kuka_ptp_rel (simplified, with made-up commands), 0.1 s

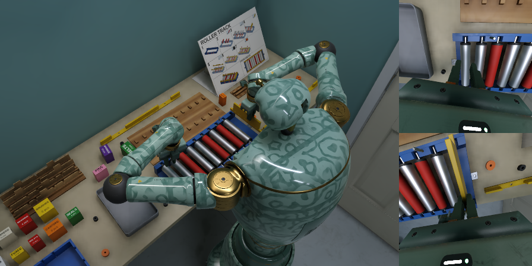R joints 108 48 -111 129 -119 90 -133, 370 -184 970, 0 0 -100, 12 -99 0, 7. L joints 94 57 -95 130 113 -106 100, 381 236 970, 5 6 -100, -11 -99 -6, 22. Torso joints 338. Base. Camera -296 609 2134, 49 -38 -79, -59 -80 1

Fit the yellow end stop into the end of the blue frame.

R: GRIP(0.1)
L: PTP_REL {A1 -0.34, A2 -1.33, A3 0.52, A4 -2.48, A5 -1.11, A6 -0.60, A7 -4.66}
